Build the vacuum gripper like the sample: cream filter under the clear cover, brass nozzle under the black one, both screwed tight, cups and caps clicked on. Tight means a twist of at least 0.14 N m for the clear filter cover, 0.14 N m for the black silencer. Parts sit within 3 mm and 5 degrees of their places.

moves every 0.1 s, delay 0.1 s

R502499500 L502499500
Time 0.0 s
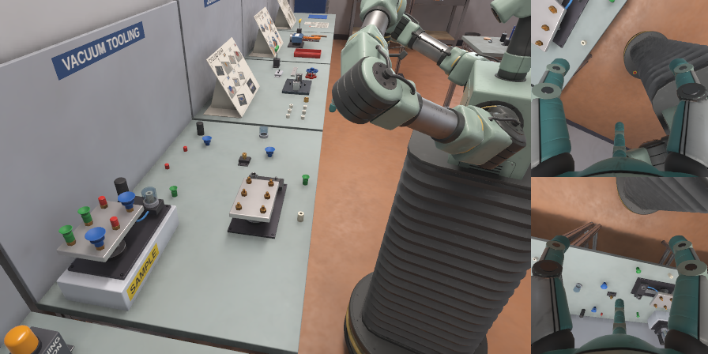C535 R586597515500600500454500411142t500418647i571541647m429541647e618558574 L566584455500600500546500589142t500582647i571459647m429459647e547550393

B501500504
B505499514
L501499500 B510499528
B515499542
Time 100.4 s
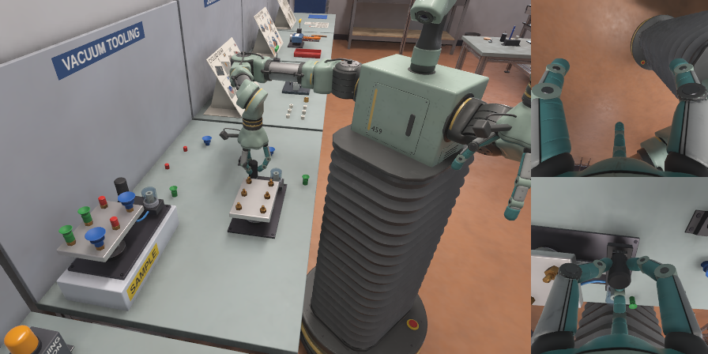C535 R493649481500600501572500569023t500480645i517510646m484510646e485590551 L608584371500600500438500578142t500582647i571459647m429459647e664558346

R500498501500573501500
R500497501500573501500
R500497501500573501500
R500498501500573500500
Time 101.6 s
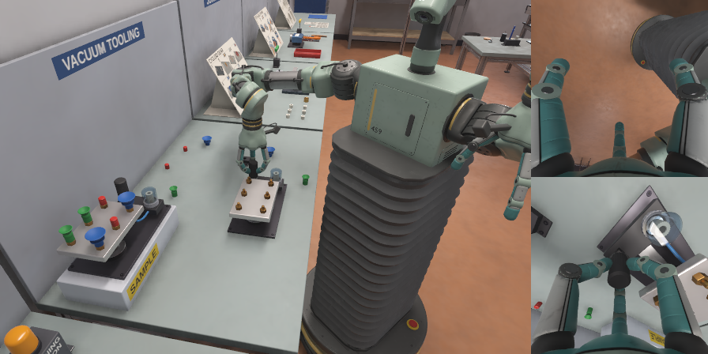C535 R493649481500600500486500401023t500480645i517510646m484510646e486601550 L608584371500600500438500578142t500582647i571459647m429459647e664558346

Rm530480476
hold
hold
hold
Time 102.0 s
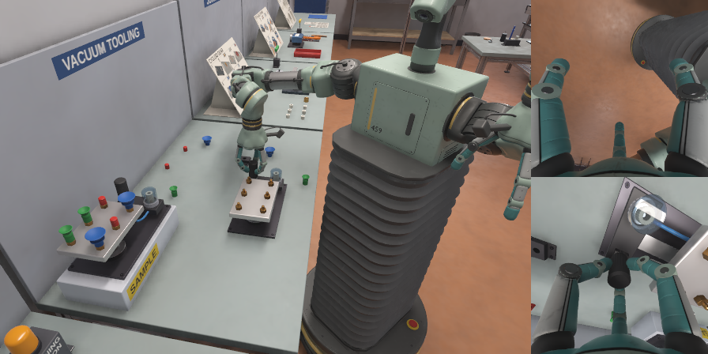C535 R493649481500600500471500404023t500480646i517510646m484509646e486601550 L608584371500600500438500578142t500582647i571459647m429459647e664558346

Rt500513494i484490491m517489490
R501498501t500501500i499500500m501500500
Rt500499500i501501500m499501500
Rt500498500i502501500m498501500
Rt500497499i503501499m498501499
Rt500494500i505502500m494503500
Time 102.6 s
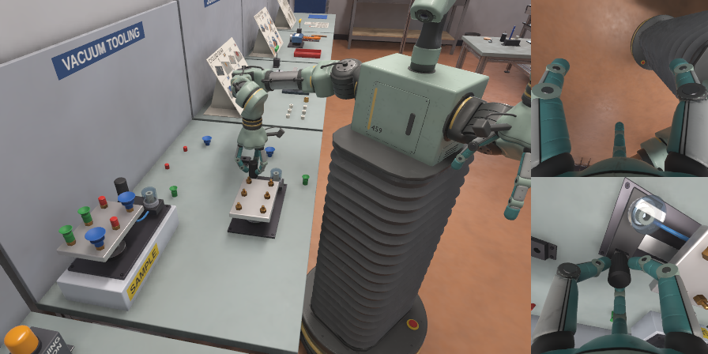C535 R493649481500600500471500404030t500477646i520512646m481511646e486601550 L608584371500600500438500578142t500582647i571459647m429459647e664558346

R501499501t500495500m494503500
Rt500497501
hold
hold
hold
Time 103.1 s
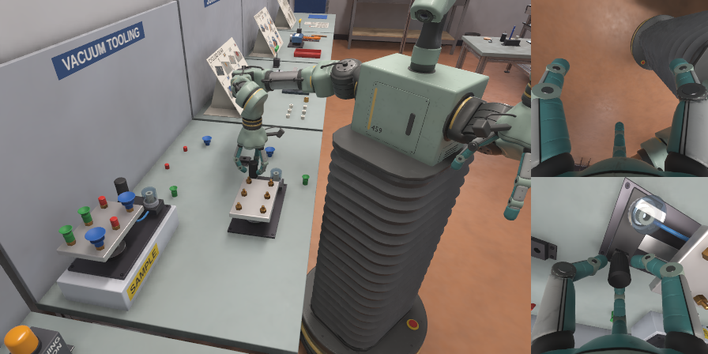C535 R493649481500600500471500404040t500472647i524514646m476514647e486601550 L608584371500600500438500578142t500582647i571459647m429459647e664558346

R501500501
R501501500500487500500
R501500500500465500500
R500499500500445500500
R500499501500433500500i501501500
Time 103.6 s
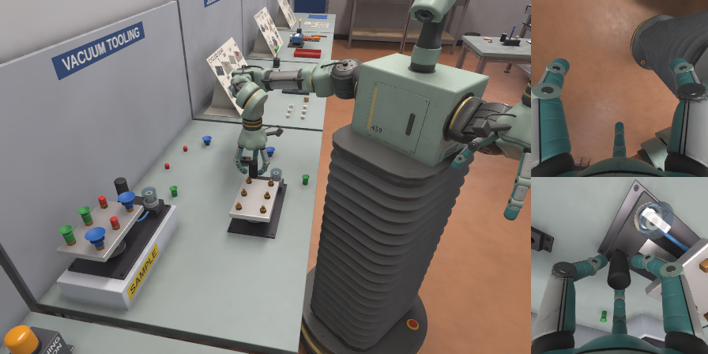C535 R493649481500600500501500400040t500472647i524514646m475514647e486600550 L608584371500600500438500578142t500582647i571459647m429459647e664558346

R501499501500429500500
R501499501500428500500
R501499501500428500500
R501499500500427500500
